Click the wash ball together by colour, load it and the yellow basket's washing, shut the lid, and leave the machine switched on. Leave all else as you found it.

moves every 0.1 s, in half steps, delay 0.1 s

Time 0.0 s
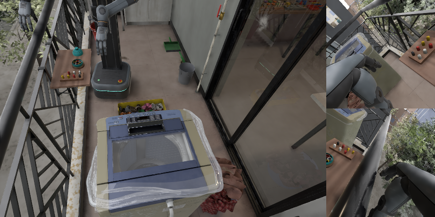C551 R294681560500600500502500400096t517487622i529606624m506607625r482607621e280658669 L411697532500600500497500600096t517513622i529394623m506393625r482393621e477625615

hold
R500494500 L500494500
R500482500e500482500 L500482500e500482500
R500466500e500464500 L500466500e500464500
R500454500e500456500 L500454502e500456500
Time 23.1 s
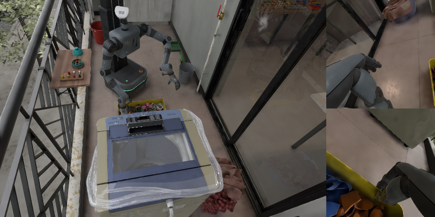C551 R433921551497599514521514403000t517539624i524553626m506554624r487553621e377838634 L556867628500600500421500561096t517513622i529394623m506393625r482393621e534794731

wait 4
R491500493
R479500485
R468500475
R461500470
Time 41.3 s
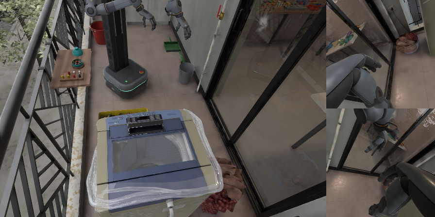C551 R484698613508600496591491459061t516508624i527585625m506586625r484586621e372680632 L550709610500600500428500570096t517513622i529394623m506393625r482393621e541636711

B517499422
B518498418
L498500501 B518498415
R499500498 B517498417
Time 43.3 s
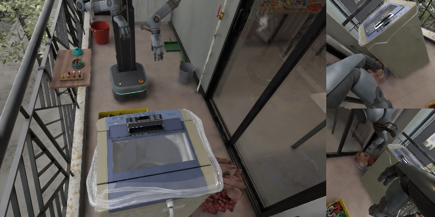C551 R444698579505600493560491420061t516508624i527585625m506586625r484586621e355680648 L501709544500600500471500596096t517513622i529394623m506393625r482393621e542636640

Rt500492501i501509501m500507501r501484496
Rt500485500i502517500m500514501r503462479
Rt501483498i502516499m500518500r503458459
Rt501487497m500515499r502471456
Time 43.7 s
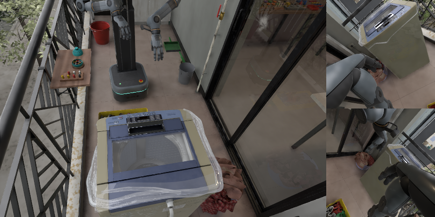C551 R443698579505600493560491420077t516500625i528595626m506592626r485569616e355680648 L501709544500600500471500596096t517513622i529394623m506393625r482393621e542636640

Ri500505499r500489468
hold
Rr500499493
Rr500500496
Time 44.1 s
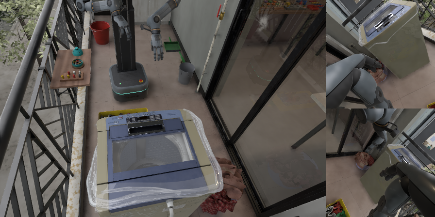C551 R443698579505600493560491420096t517487622i529605624m506607625r487540570e355680648 L501709544500600500471500596096t517513622i529394623m506393625r482393621e542636640

hold
hold
hold
hold
R481502480500504500500t500509502i500498501m500498500
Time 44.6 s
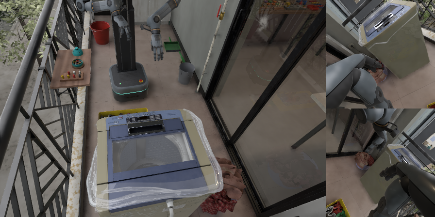C551 R443698579505600493560491420096t517487622i529605624m506607625r487540567e355680648 L501709544500600500471500596096t517513622i529394623m506393625r482393621e542636640

R458502460500506500500t500515502i499492501m500492500
R441504443503508500500t500518502i499488501m500488500
R430504431503512500500t500514500i499488500m500488500
R426504427501512501500t500512500i499490500m500488500
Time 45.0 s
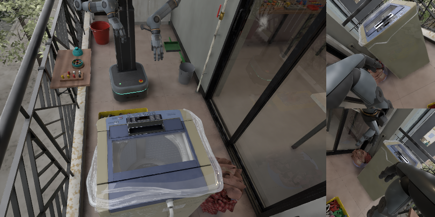C551 R434699569505600494555493417077t517502624i528595625m506598625r487540567e352678647 L501709544500600500471500596096t517513622i529394623m506393625r482393621e542636640

R426506427501512501500t500513500i499490500m500488500
R426508430500512500500t500515500i499489500m500488500
R425508428500512500500t500515500i499490500m500488500
R423512430500512500500i499489500m500488500
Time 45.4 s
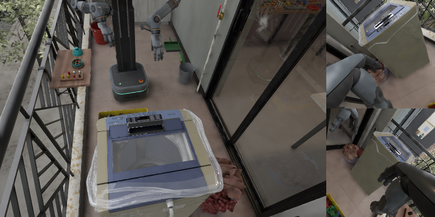C551 R417700553504600495548494412048t517518624i527582625m506584625r487540567e347676643 L501709544500600500471500596096t517513622i529394623m506393625r482393621e542636640

R423514430500512500500t500508500i499488500m500488500
R423516432499512501500t500507500i499487500m500488500
R423518432499512501500t500502500i499493500m500489500
R423522435499512501500t500502500i499494500m500494500
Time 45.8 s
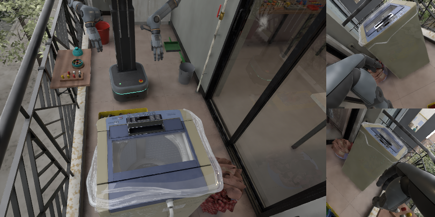C551 R398704536503600495539494408022t517529624i525567625m506567625r487540567e343673637 L501709544500600500471500596096t517513622i529394623m506393625r482393621e542636640

R423522435499512501500t500501499i500496499m500498499
R422524437499512501500t500510497i499492498m500496498r500500498
R422524437499512501500t500501499i500498499m500498499r500500499
R422526437499512501500t500507498i500496499m500495499r500500498
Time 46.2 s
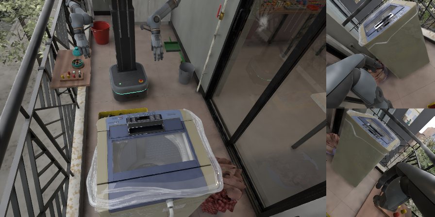C551 R381709522502600494530494405011t517534622i525561624m506563623r487540566e341670631 L501709544500600500471500596096t517513622i529394623m506393625r482393621e542636640

R423526435499512501500t501511497i500495498m500494498r500500497
R425528439497512500500t501513496i499493498m500493498
R433534448497510500500t499494502i500504501m500503501r500500502
R461544471499506501500t499488504
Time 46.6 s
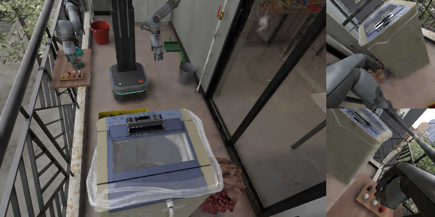C551 R366715510502600493523493403000t518543619i524556622m506557622r487540563e342668625 L501709544500600500471500596096t517513622i529394623m506393625r482393621e542636640

R486546494
R501530504m500503501
hold
R501500501500500500500
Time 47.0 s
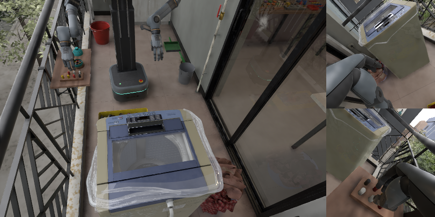C551 R363722508501600493521493403016t517530624i525563624m506563624r487540567e344668622 L501709544500600500471500596096t517513622i529394623m506393625r482393621e542636640

hold
hold
R497512500
R493524498
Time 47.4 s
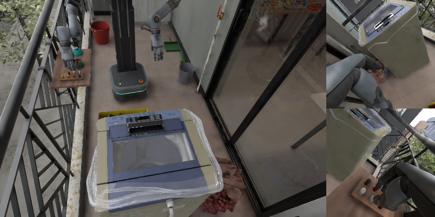C551 R363723508501600493521493403016t517530624i525563624m506563624r487540567e344668622 L501709544500600500471500596096t517513622i529394623m506393625r482393621e542636640

R493530498
R496528499
R499526499
R500522497
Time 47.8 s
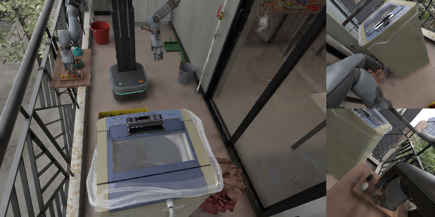C551 R361729508501600493521493403016t517530624i525563624m506563624r487540567e345668622 L501709544500600500471500596096t517513622i529394623m506393625r482393621e542636640

R501514499
hold
hold
hold
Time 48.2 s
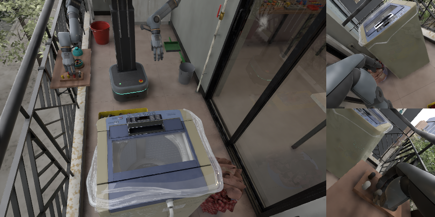C551 R362732507501600493521493403016t517530624i525563624m506563624r487540567e346669621 L501709544500600500471500596096t517513622i529394623m506393625r482393621e542636640

Rt500507499i500496500m500496500
Rt500507499
Rt500506500m500495500
Rt500499500i500501500m500495500
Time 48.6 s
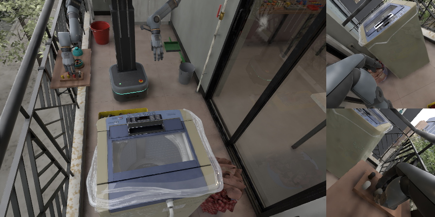C551 R362732507501600493521493403009t516534624i525561625m506560624r487540567e346669621 L501709544500600500471500596096t517513622i529394623m506393625r482393621e542636640

hold
Rm500495500
Rm500495500
Rm500495500
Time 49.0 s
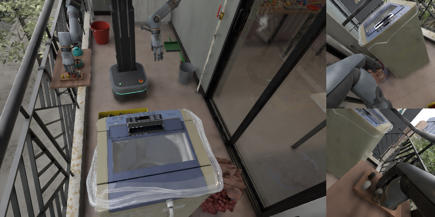C551 R362732507501600493521493403008t517533623i525562624m506554625r487540567e346669621 L501709544500600500471500596096t517513622i529394623m506393625r482393621e542636640

Rt501505499i500498500m500499499r500500499
Rt501509498i500496499m500499498r500500497
Rt501507499m500500499
Rt500505499r500500497
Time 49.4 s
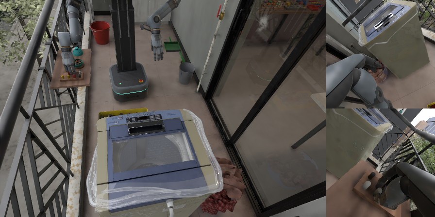C551 R362732507501600493521493403004t517535623i525561625m506552623r487540565e346669621 L501709544500600500471500596096t517513622i529394623m506393625r482393621e542636640

R500490500r500500497
R500472500r500500497
R500450503500502500500t501506498i500495499m500499499r500500497
R500434508t502508498m500498499r500500497
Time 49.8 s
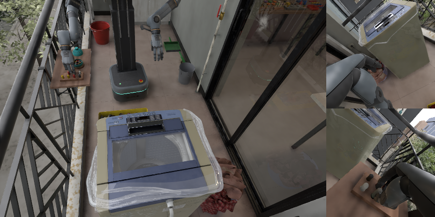C551 R362726508501600493521493402004t516536623i525561625m506552623r487540561e344668622 L501709544500600500471500596096t517513622i529394623m506393625r482393621e542636640

R502442534500508500500i500494499
R503468572500518500500t502508498r500501498
R506488598500524500500t502509497i499492497m500498499r500501498
R507494605501524499500t502510497m500498499
